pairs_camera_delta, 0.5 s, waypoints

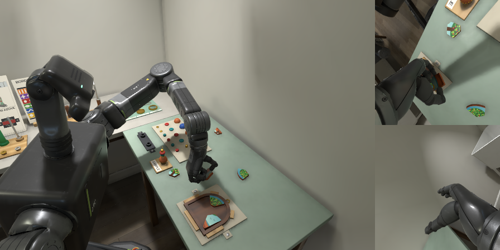R 122 278 335, 51 -56 65, 86 28 -43, 96, tips 15 -12 123, 21 106 124, 4 106 125, -13 107 122, -28 104 102. L 77 186 813, 64 64 42, 71 -70 -2, 22, tips 17 -21 106, 17 -72 107, 6 -45 63, -10 -43 56, -22 -42 51. Base. Camera 678, -2 -83 -56

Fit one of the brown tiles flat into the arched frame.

R: position x=+0 y=-1 z=+0 rotation rx=-0.1 ry=+0.1 rz=+0.0 | L: position x=-12 y=+25 z=-42 rotation rx=-33.6 ry=-33.9 rz=-15.7 grip=-15 thumb thumb_x=+0 thumb_y=-4 thumb_z=-1 index index_x=+1 index_y=+5 index_z=-1 middle middle_x=+0 middle_y=+0 middle_z=+0 ring ring_x=+0 ring_y=+1 ring_z=+0 little little_x=+0 little_y=+0 little_z=+0
